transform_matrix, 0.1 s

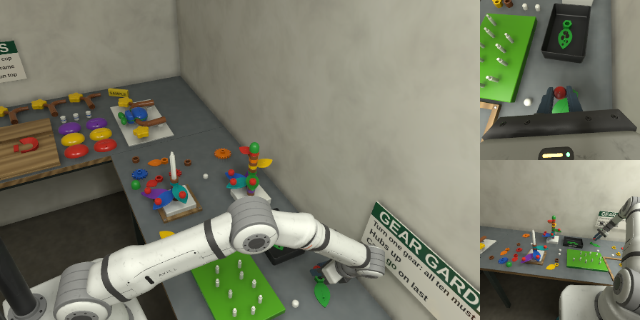R 671 -147 87, -6 58 -81, 99 11 1, 25. Base. Camera 65 -543 1037, 46 63 -62, 83 -56 4
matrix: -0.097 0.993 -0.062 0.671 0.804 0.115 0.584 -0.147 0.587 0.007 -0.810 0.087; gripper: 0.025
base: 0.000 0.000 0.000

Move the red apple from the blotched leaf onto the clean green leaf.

matrix: -0.019 1.000 -0.006 0.670 0.810 0.019 0.587 -0.207 0.587 0.007 -0.810 0.078; gripper: 0.000
